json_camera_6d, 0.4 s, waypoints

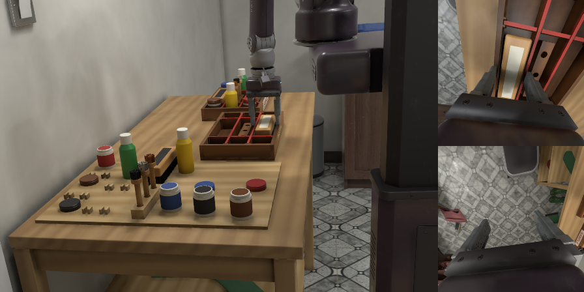R 584 -340 1214, 8 94 33, -99 4 11, 94. L 134 -75 1438, 8 94 33, -98 1 21, 60. Base. Camera 480, -8 -94 -33
{"right": {"position": [0.584, -0.340, 1.214], "rotation": [-0.093, 0.334, -0.938, -0.993, 0.043, 0.114], "gripper": 0.094}, "left": {"position": [0.134, -0.075, 1.438], "rotation": [-0.195, 0.339, -0.920, -0.978, 0.010, 0.210], "gripper": 0.060}, "base": [0.000, 0.000, 0.000]}

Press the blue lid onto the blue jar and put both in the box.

{"right": {"position": [0.584, -0.340, 1.214], "rotation": [-0.093, 0.336, -0.937, -0.993, 0.042, 0.113], "gripper": 0.094}, "left": {"position": [0.106, -0.083, 1.381], "rotation": [-0.172, 0.343, -0.923, -0.982, 0.014, 0.188], "gripper": 0.060}, "base": [0.000, 0.000, 0.000]}
